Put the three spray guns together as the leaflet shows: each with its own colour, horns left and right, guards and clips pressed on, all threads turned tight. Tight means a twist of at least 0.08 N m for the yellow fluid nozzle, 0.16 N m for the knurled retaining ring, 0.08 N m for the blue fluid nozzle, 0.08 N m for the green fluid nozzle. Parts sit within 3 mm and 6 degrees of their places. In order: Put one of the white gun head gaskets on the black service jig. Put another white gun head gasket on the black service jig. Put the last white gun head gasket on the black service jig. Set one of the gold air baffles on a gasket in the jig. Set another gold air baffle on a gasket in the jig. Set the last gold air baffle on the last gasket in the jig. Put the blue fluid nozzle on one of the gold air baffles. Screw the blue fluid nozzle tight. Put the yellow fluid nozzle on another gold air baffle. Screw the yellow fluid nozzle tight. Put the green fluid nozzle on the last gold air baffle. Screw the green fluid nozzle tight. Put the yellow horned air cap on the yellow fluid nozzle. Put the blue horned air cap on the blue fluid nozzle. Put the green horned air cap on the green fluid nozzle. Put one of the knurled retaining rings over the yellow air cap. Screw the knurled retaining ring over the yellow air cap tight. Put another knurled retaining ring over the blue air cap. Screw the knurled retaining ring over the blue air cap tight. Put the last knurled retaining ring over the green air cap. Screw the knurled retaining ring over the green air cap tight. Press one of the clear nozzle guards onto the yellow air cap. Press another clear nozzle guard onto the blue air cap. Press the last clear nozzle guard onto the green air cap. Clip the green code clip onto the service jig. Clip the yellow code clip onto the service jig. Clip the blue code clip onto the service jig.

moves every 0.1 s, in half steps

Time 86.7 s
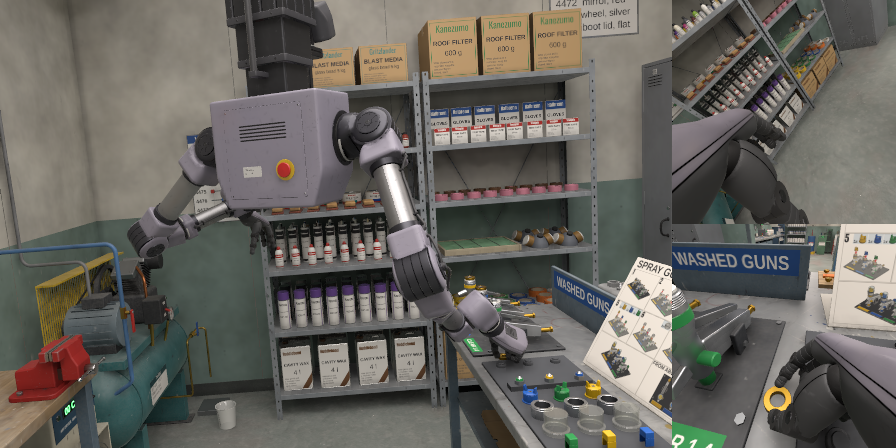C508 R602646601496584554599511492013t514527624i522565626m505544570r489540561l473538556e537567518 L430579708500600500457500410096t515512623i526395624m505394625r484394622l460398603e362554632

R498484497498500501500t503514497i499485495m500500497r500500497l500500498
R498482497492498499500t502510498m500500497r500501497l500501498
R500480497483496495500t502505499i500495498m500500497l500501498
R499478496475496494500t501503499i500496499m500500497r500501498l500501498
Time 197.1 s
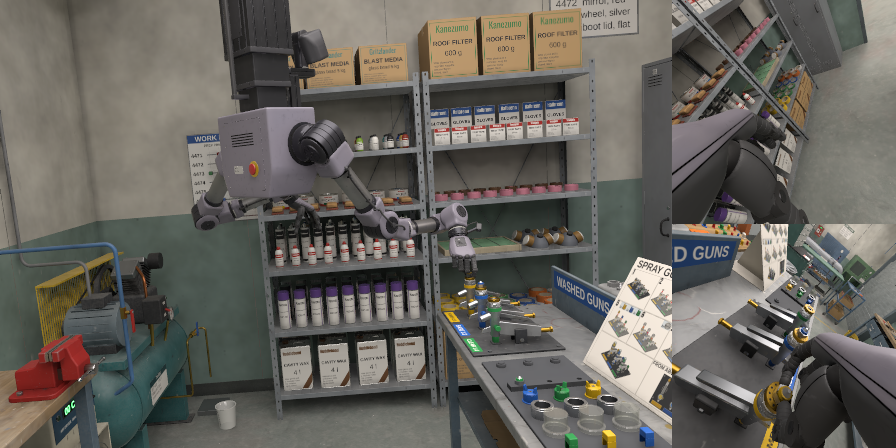C508 R601615694501600503499503400007t513531608i522561610m505545563r488542556l472539551e531562677 L463579809500600500424500435096t515512623i526395624m505394625r484394622l460398603e370554766

hold
hold
R501500502500500500500
hold
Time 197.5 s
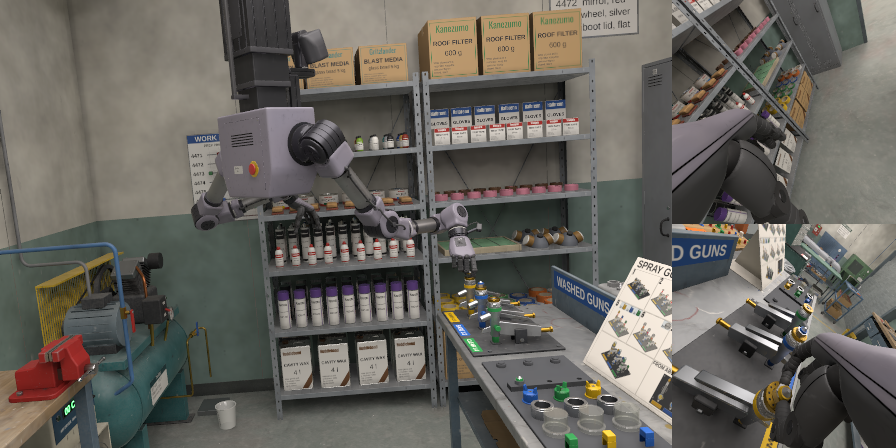C508 R601615694501600502498502400007t515531608i522561610m505545563r488543555l472540550e531562678 L463579809500600500424500435096t515512623i526395624m505394625r484394622l460398603e370554766

hold
hold
R501500502501498502500t502507497i500493496
R501500502501496502500t500501500i500499500
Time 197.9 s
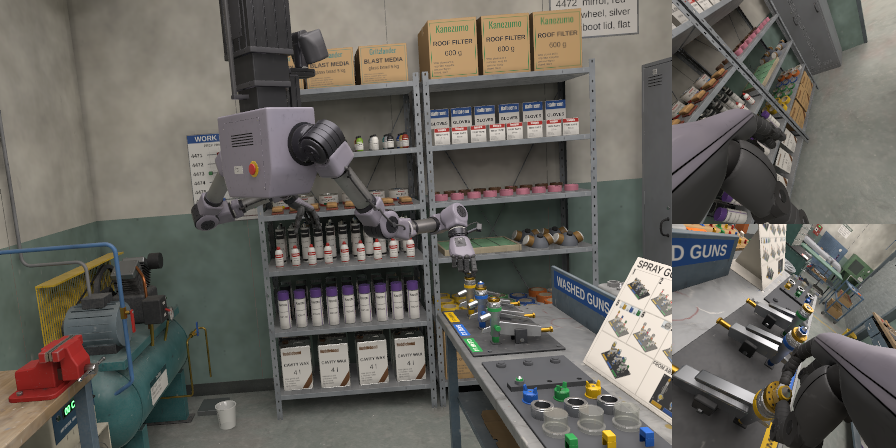C508 R601615694501600503499503400007t515531608i522561609m505545563r488543555l472540550e531562677 L463579809500600500424500435096t515512623i526395624m505394625r484394622l460398603e370554766

Rt500499500i500501500
R501500502498490501500
R500500500498454501500t500499500i500501500
R500500497500418500500t500499500i500501500
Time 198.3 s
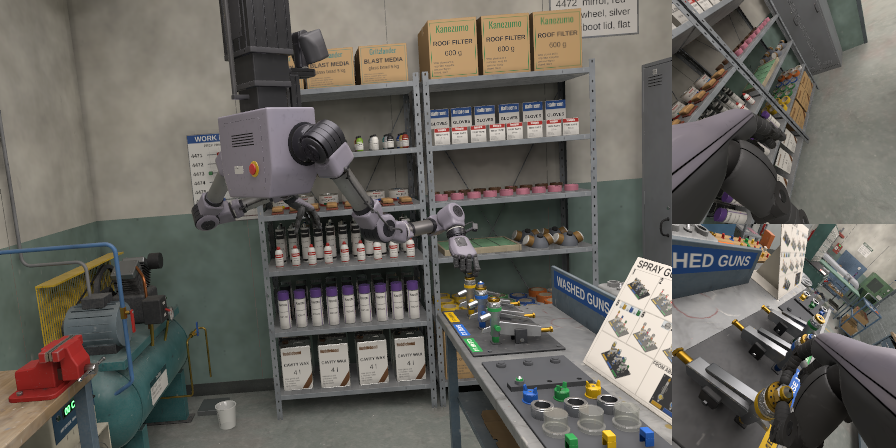C508 R601614694500600503524503403009t515529608i522563610m505545563r488543555l472540550e528564676 L463579809500600500424500435096t515512623i526395624m505394625r484394622l460398603e370554766

R500500497500402500500t500497500i500503500
R503500498500400500500t500497500
R503500498500396500500i500502499
R503500498502398499500m500499503r500499503l500499502
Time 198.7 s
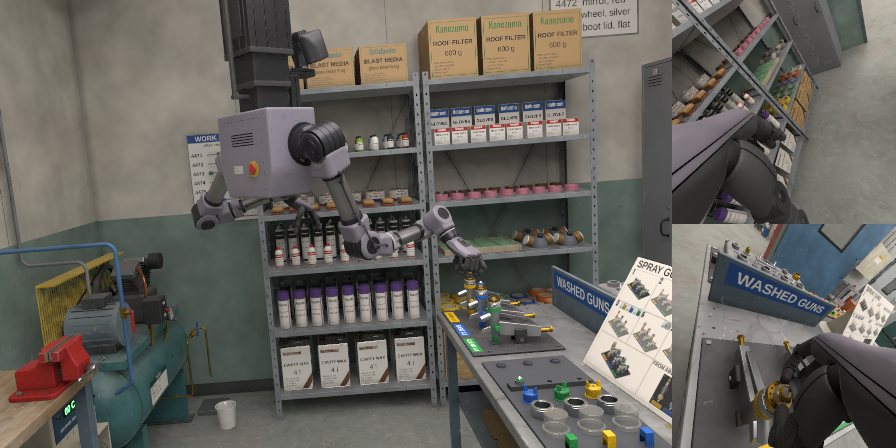C508 R602615694497600501584503446014t515526608i523565609m505545563r488543555l472540550e514575665 L463579809500600500424500435096t515512623i526395624m505394625r484394622l460398603e370553766

R504500499502400499500t501500500i500501500m500500506r500499505l500499504
R503500500502400499500m500500506r500499505l500499504
R503500500502400499500m500500506r500499505l500499505
R504500502500396500500m500499505r500499505l500499504
